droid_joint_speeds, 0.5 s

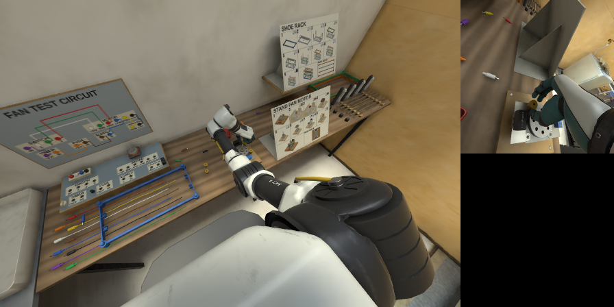R joints 33 4 56 -32 -102 107, 490 -367 900, -1 0 -100, -38 -93 0, 23, tips 13 28 124, 24 66 125, 6 65 125, -9 39 62, -22 39 56. Torso joints 459. Base. Head -29 55. Camera 54 -37 1553, 50 -28 -82, -49 -87 0

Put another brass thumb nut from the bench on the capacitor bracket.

[0.00, 0.00, 0.06, 0.00, -0.05, -0.03, 0.75, 0.002, 0.000, 0.001, 0.000, 0.000, 0.000, 0.002, 0.002, 0.002, 0.000, 0.000, 0.004, 0.002, 0.000, 0.006, 0.000, 0.000, 0.000, 0.000, 0.00, 0.00]
